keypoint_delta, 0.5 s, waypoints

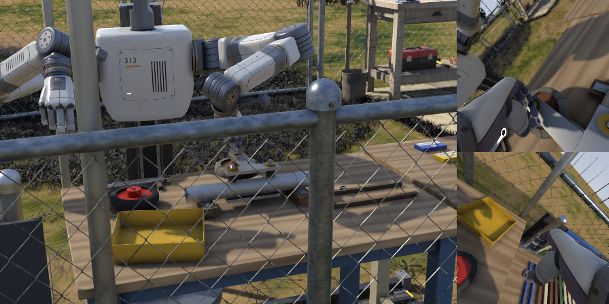R -378 429 1442, 0 100 0, 17 0 -99, 48, tips 15 15 124, 24 78 125, 6 79 125, -10 40 66, -21 39 60. L 9 549 1650, 0 100 0, -17 0 -99, 5, tips 17 -32 106, 18 -60 107, 7 -44 72, -9 -40 64, -21 -39 58. Base. Camera 651, -1 31 95, 100 2 0

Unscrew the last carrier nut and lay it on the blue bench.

R500500500500501504502501496t500500500i500500500m500500500r500500500l501500500 L502500498520500513477500483t501494498i501507497m500500494r500500495l501499496 B500500500
